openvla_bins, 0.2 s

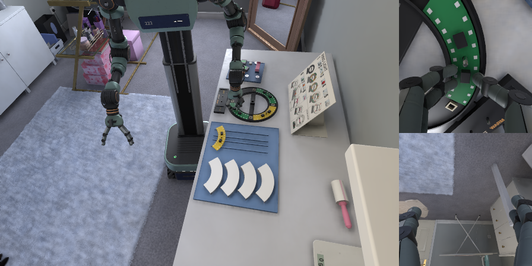R -422 48 1283, 5 95 29, 100 -3 -8, 126, tips 0 -75 146, 12 74 147, -12 74 147. L 215 -159 1531, 8 63 77, -92 35 -19, 21, tips 0 19 144, 12 -20 145, -12 -19 146. Base. Camera 1121, -8 -63 -77

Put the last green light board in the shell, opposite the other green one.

128 128 128 128 128 128 255 128 128 128 128 128 128 128 128 128 128 126 125 128 128 128 56 128 126 128 128 130 128 128 129 128 128 128 128
